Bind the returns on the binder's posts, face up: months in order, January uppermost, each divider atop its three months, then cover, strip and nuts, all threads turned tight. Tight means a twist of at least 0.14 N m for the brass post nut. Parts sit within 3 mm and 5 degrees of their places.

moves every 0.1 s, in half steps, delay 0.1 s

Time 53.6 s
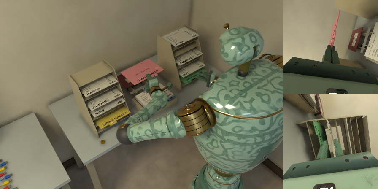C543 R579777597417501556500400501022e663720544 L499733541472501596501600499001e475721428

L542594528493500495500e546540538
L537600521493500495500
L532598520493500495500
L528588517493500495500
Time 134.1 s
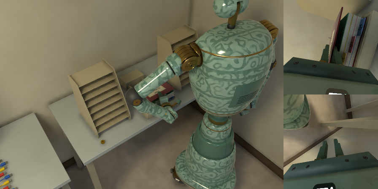C543 R653862587478585548464447577022e685749582 L513779552477511597507599490013e480719484

L535488452e508506488
L534470467499502494500
L524450499496508489500
L512454530492514481500
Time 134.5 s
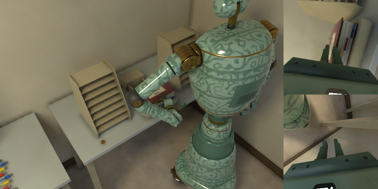C543 R653862586478585548464447577022e685749582 L520776544478512597508599489013e481719482

L508478543489518476500
L509498545488520472500
L508506543488522472500
L508506543488522470521
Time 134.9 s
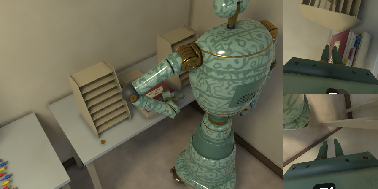C543 R653862587478585548464447577022e685749582 L522771551491522597523596481013e476710483

L509504545488522470500
L507504546486522472500
L505502544482522473500
L500500543481522475500
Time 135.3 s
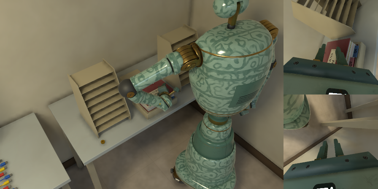C543 R653862587478585548464447577022e685749582 L523772561511530595538587468034e473704485

L498498543478524480500
L492496542475524487500
L489492539472524491500
L482490534471524498500
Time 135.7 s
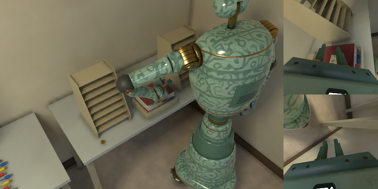C543 R653862587478585548464447577022e685749582 L523772570531541586544574449034e471698486

L477488529470522504500e488472513
Re500502500 L476486525469522508500e490472522
L472486526467520510500
L466490525466514513500
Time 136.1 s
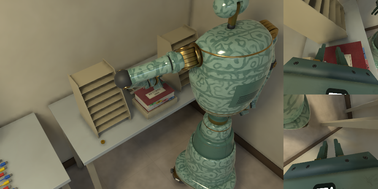C543 R653862587478585548464447577022e685749582 L519769577543558569533561428034e469692489

L462494524464506515500
L461498522464500515500
L460502522466494515500
L461504520468490514500
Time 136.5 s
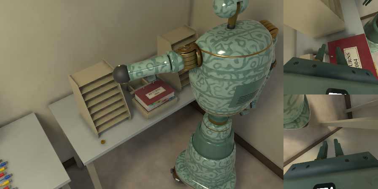C543 R653862587478585548464447577022e685749582 L512768581542574552524546415034e468690495

L463508518468484514500
L463510518471480516500
L464510515472478516500
L466512513474478515500
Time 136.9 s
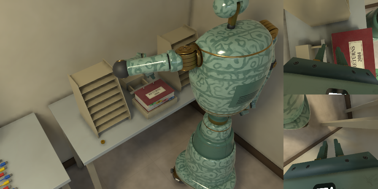C543 R653862587478585548464447577022e685749582 L503770586528590535530526408034e467690505

L466512513474476515500
L466512515472476516500
L466510515472478516500
L466512513474478515500
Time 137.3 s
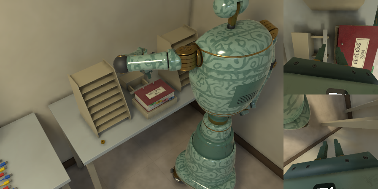C543 R653862587478585548464447577022e685749582 L495772588514597520544512411034e467690515

L466518513474478515500
L472532512478482514500
L480550512485488509500
L489554508493494505500
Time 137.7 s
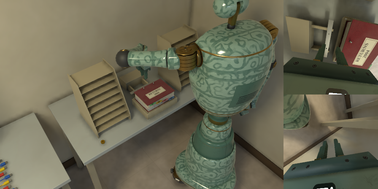C543 R653862587478585548464447577022e685749582 L489776591503600505555502417034e469690527

L494542503498498502500
L498524500
hold
hold
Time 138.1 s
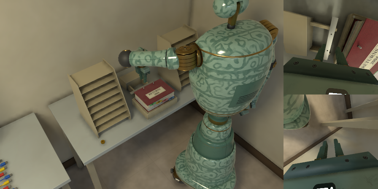C543 R653862587478585548464447577022e685749582 L487785592500600500558500419034e471695532

hold
hold
hold
L494516499
L489534498
